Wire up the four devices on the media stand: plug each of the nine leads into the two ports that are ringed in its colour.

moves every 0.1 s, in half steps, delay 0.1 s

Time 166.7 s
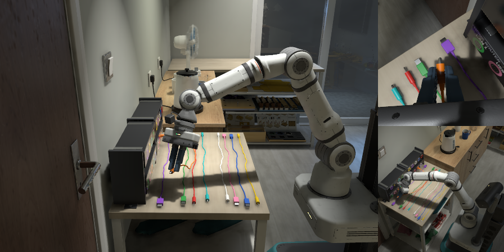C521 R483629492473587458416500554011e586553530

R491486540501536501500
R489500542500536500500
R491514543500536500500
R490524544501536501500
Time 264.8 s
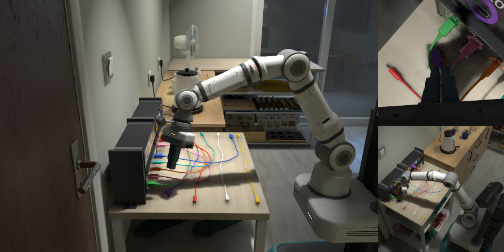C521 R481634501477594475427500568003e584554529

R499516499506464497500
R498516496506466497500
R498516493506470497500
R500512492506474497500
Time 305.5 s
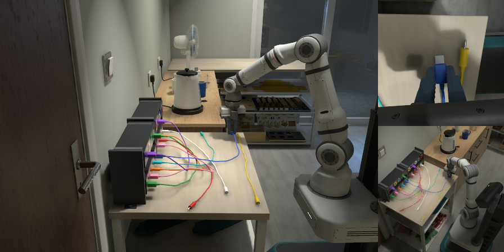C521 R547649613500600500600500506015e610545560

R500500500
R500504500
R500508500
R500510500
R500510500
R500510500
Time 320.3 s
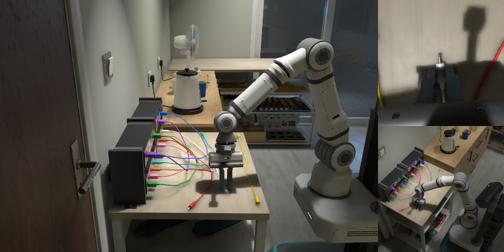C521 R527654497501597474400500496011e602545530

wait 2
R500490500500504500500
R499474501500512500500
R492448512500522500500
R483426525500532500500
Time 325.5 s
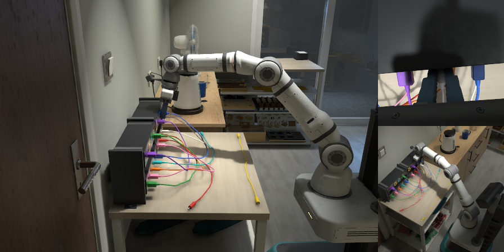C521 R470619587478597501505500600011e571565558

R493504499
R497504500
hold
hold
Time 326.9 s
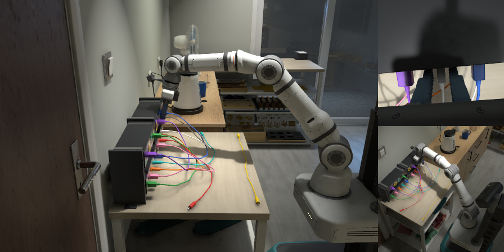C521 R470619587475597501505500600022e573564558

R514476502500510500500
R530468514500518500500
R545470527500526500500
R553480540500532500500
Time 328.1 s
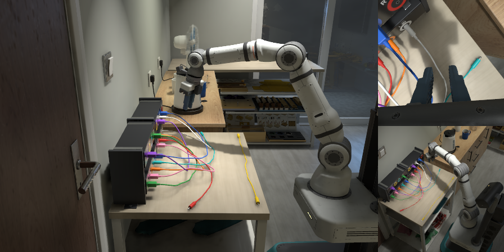C521 R497616609480597516563500578022e592551559

R542544540500536500500
R540548536500536500500
R539552535501536499500
R536554532501536499500
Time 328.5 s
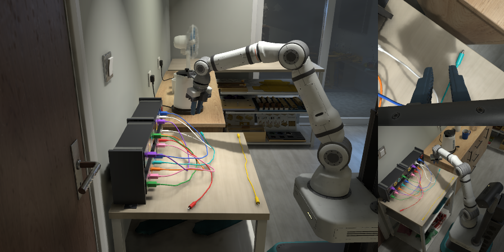C521 R506626618485597521582500558022e595550561

R533556527500536500500
R525554520500536500500
R518554513501534501500
R510552507500532500500
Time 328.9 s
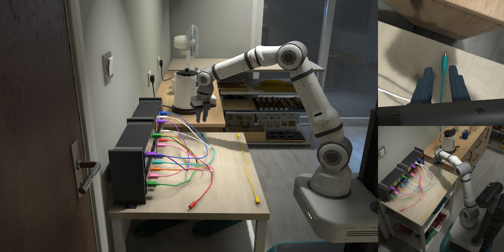C521 R513638623491597524594500534022e594551563

R506546503500530500500
R501536501501524499500
R501526499501518499500
R500514500
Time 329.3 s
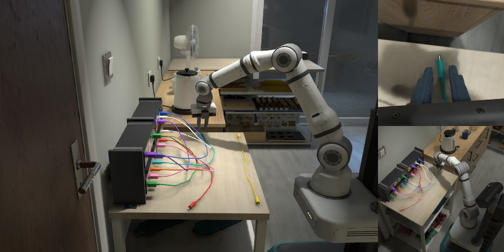C521 R514647624497597526599499514022e590554565

hold
hold
hold
R501508501499492501500
R500516503499486501500
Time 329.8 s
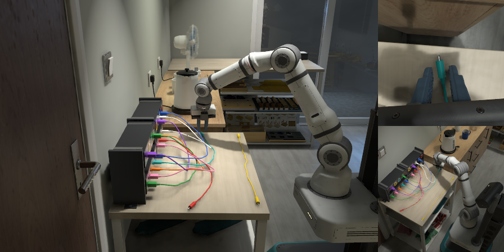C521 R514649624498597526599499512022e589555565

R500518503500488500500
R499518499501494501500
R500516497
R500510500
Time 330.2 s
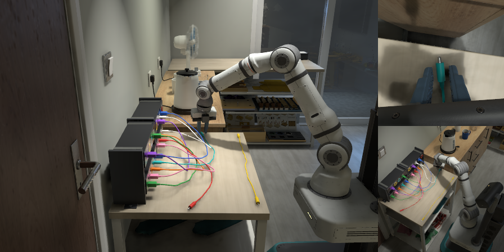C521 R514652624495597525598500519022e589555566

hold
R500502500
R500500500500500500478
hold
hold
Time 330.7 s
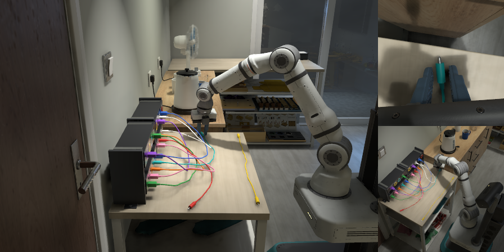C521 R514654624495597526598500519022e588555566

hold
hold
hold
R500496500500498500500
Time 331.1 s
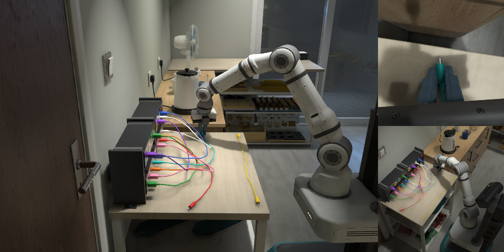C521 R514654624495597526598500519011e588555566

R500482500500494500500
R500464500500490500500
R499446499500486500500
R497434497500482500500
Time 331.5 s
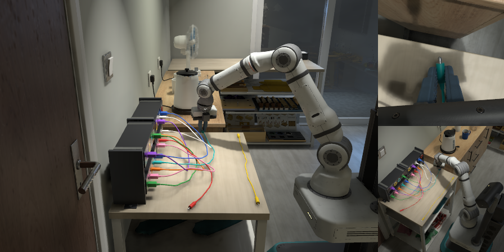C521 R514649624493597525597500525011e590554566

R495428485499478499500
R489424471499476499500
R480428447500474500500
R474434428500472500500
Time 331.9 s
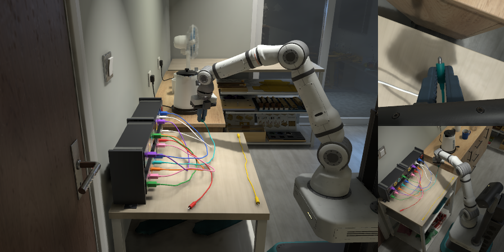C521 R511633619489597523591500541011e595551562

R470444414500472500500
R466454410500472500500
R464462406500472500500
R464468403500472500500
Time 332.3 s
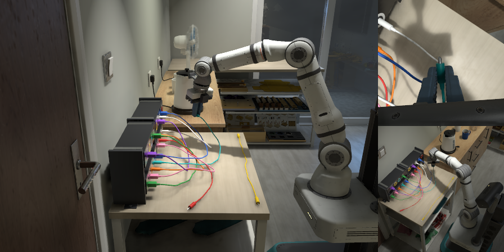C521 R504621601485596521581500559011e598548555

R465474401499472499500
R467478400497470500500
R467484400499472501500
R465486398500472500500
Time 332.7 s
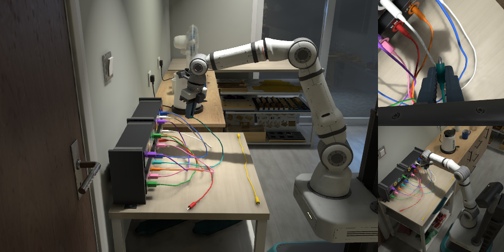C521 R497616579481597517566500575011e598547548

R464490400500472500500
R464494400499472501500
R465496398499472501500
R464498397499472499500
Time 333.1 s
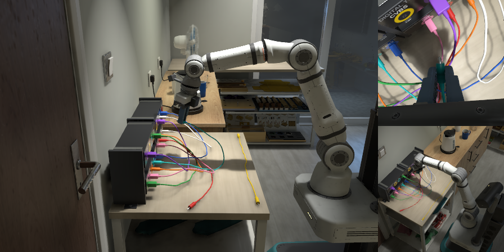C521 R489614558477596513549500587011e595548542

R464498397499472499500
R465498398500472500500
R465500401500470500500
R464506408500470500500
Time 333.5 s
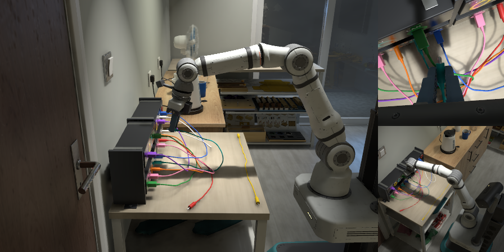C521 R481614536476597508530499595011e589551536

R461514435499470501500
R464522462499472501500
R471524484499480501500
R480518493500486500500
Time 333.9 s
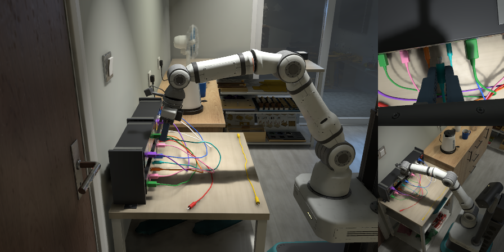C521 R473617523474597503509500600011e581555532

R490508499
hold
hold
hold
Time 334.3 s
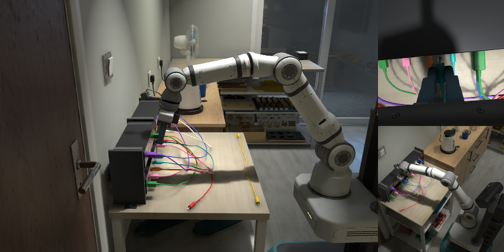C521 R471619523474597502505499600011e578557532

hold
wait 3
R497498500499498499500
R493498499
R490500499
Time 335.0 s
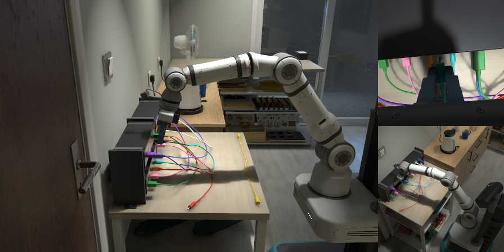C521 R471619523475597501504500600011e578558532

R490500499500498500500
R492498500
R489500501
R487500499
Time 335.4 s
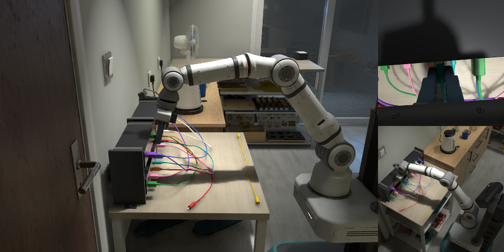C521 R469619523475597501503500600011e576559532

R486500501
R484500499
R482502500
R483500501
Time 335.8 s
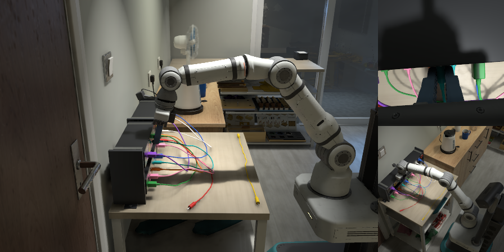C521 R467619523476597501503500600011e574561532

R484500499
R483500501
R484502499
R489502501
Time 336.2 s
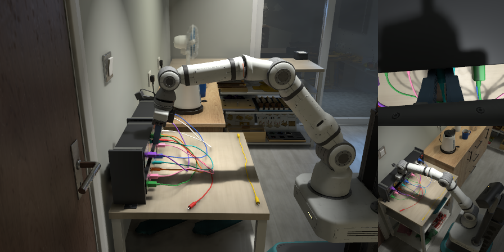C521 R467619523477597501503500600011e573562531

R493502499
R497502500
R500500500
hold
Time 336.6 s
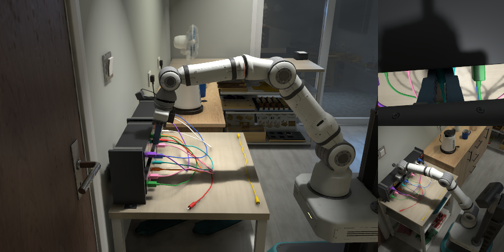C521 R467619523476597501503500600011e574561532

hold
R500500500500500500510
hold
hold
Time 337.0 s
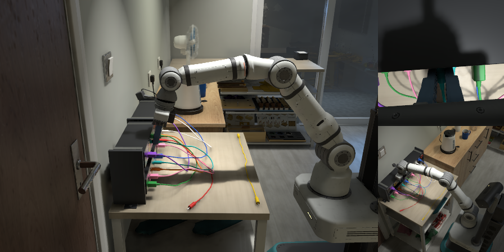C521 R467619523475597501503500600015e574560532

hold
R503496500
R508486500500498500500
R517474493500492500500
R530468476500484500500
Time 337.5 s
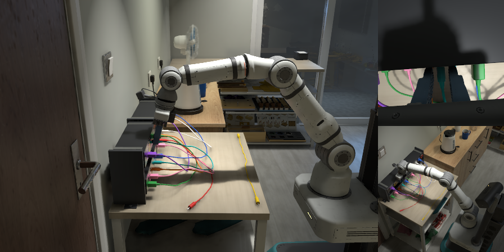C521 R468618523475597501503500600021e575560532

R542470457500476500500
R550482432500470500500
R554494417500466500500
R554504411500464500500
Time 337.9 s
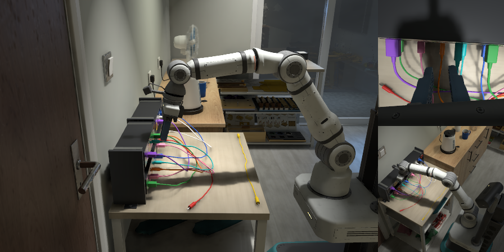C521 R476612514475597496486500599021e583555530

R555510412500464500500
R554520414500466500500
R552528418500466500500
R550538421499464499500
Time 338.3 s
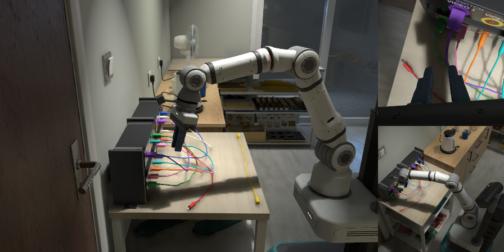C521 R487615495476597491461499592021e590551525

R546548428499464499500
R535558446500464500500
R525564463500464500500
R513572482499464499500
